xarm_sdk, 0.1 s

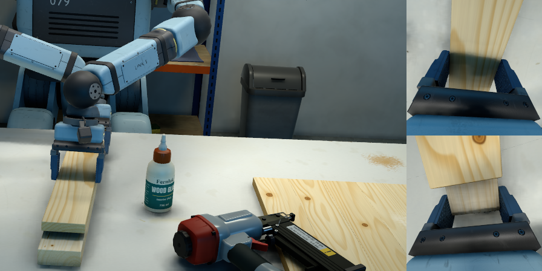R 581 26 786, 50 -4 -87, -9 -100 0, 74. L 817 6 824, 26 -3 -97, -9 -100 0, 77. Camera 2092 27 1420, -92 17 -36, 14 99 10
right.set_servo_cartesian([581.4, 25.6, 785.6, -179.9, -30.0, -5.0])
right.set_gripper_position(673)
left.set_servo_cartesian([816.9, 6.3, 824.0, 179.8, -15.0, -5.0])
left.set_gripper_position(694)

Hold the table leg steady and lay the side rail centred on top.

right.set_servo_cartesian([581.4, 25.4, 785.8, -179.7, -29.9, -5.2])
right.set_gripper_position(543)
left.set_servo_cartesian([816.6, 6.3, 815.4, 179.9, -15.0, -5.0])
left.set_gripper_position(543)
